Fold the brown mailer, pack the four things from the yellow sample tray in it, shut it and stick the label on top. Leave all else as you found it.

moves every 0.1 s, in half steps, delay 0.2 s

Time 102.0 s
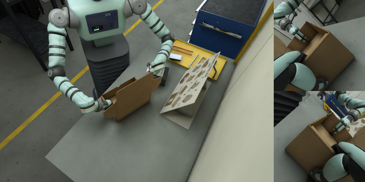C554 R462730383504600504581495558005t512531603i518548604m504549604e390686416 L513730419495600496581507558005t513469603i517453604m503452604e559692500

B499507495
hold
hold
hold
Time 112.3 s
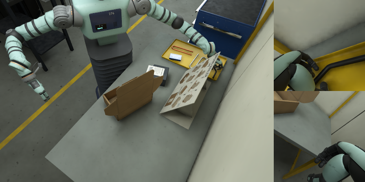C554 R378698383500600500563500422026t512520605i518558605m503559605e325660462 L648738470500599488400501505018t514482590i514439591m505463562e575679530

Lt501497500i501504500
Lt501496500
Li501505500
Lt500497501i500504501
Li500504501
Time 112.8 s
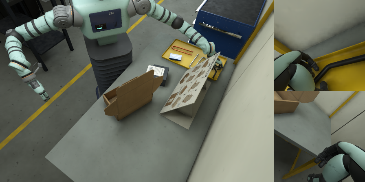C554 R378698383500600500563500422026t512520605i518558605m503559605e325661462 L648738470500599488400501505014t514479590i515443591m505463562e575679530

Lt500498501i500504501
Lt500497500i500505500
Lt500497500i500505500
Lt500497500i500505500
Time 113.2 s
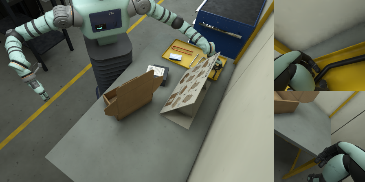C554 R378698383500600500563500422026t512520605i518558605m503559605e325661462 L648738470500599488400501505009t514477590i515447592m505463562e575679530

Lt500497500i500505500
Lt500497500i500505500
Lt500497500i500505500
Lt500501500i500501500
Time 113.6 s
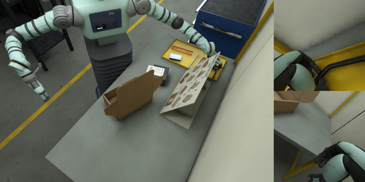C554 R378698383500600500563500422026t512520605i518558605m503559605e325661462 L648738470500599488400501505003t514473590i515453592m505463562e575679530

Lt501497498i501504497m500500499
Lt501493496i502507495m500500497
Lt501490496i502509495
Lm500500497
Lt501490497i500509496m500500497
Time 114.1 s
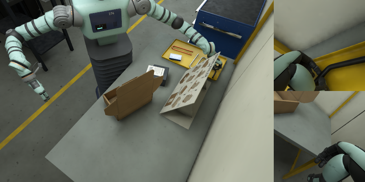C554 R378698383500600500563500422026t512520605i518558605m503559605e325661462 L648739470500599488400501505001t515472589i517454590m505463561e575679530

hold
Li499509495m500500497
Lt502491496
L499498502
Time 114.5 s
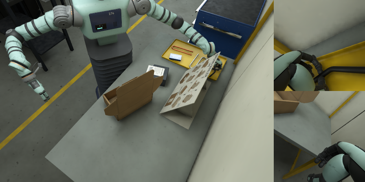C554 R378698383500600500563500422026t512520605i518558605m503559605e325661462 L648738470500599488400501505000t514471589i519455591m505463557e575679530

L499490502m500500498
L499480502
L499472502
L499462504m500499498
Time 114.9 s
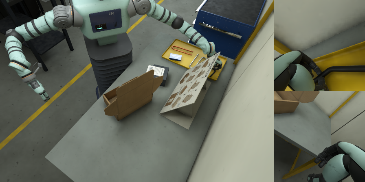C554 R378698383500600500563500422026t512520605i518558605m503559605e325661462 L648737470500599488400500506000t514471590i516455591m505463555e575678531

L499444502
L497430508
L493424521
L486422535
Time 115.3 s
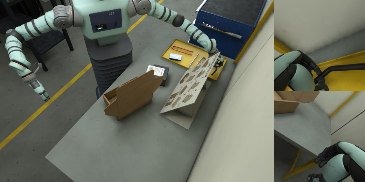C554 R378698383500600500563500422026t512520605i518558605m503559605e325660462 L648726471500599488400501505000t514471590i516455591m505462553e577674535

L480420554
L479430558
L486460535
L496486511
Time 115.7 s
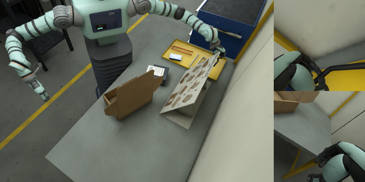C554 R378698383500600500563500422026t512520605i518558605m503559605e325660462 L644710481500599487400501505000t514471590i516455591m505462553e577664548

hold
hold
hold
hold
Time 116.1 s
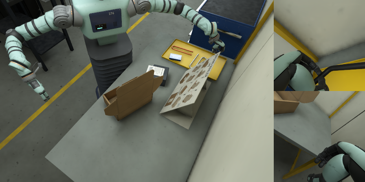C554 R378698383500600500563500422026t512520605i518558605m503559605e325661462 L644709482500599488400501505000t514471590i516455591m505462553e576663549

L498496506
L498496506
hold
hold
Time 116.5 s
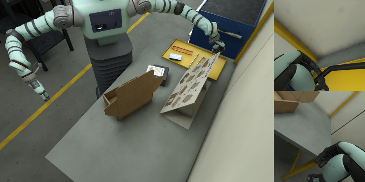C554 R378698383500600500563500422026t512520605i518558605m503559605e325661462 L644709483500599488400500505000t514471590i516455591m505462553e576663550

B500500501
B499497509
B498492523
L495494503 B496487538
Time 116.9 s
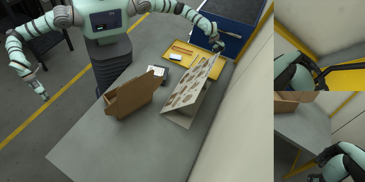C554 R380698382499600500564501423026t512520605i518558605m503559605e325661461 L644709485500599488400500504000t514471590i516455591m505462553e575663551

B495483551
B494480561
B494478567
B494477570
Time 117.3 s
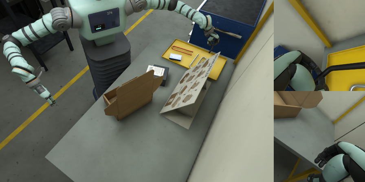C554 R391698372500600500574500433026t512520605i518558605m503559605e327661442 L638709513502599488401500490000t514471590i516455591m505462553e561663569

B494477569
B494478565
B495481556
B496485544
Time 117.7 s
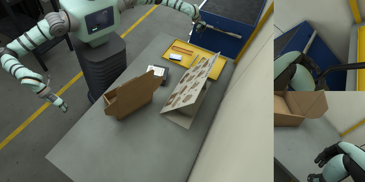C554 R413698361500600500588500452026t512520605i518558605m503559605e333660417 L621709554505599488406501467000t514471590i516455591m505462553e536663589

B497490531
B499495516
hold
hold
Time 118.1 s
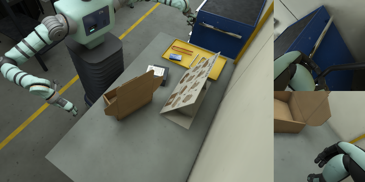C554 R420698358500600500591500459026t512520605i518558605m503559605e338660406 L613708567506599489408501460000t514471590i516455591m505462553e523663596

hold
hold
hold
L465494459500510500500
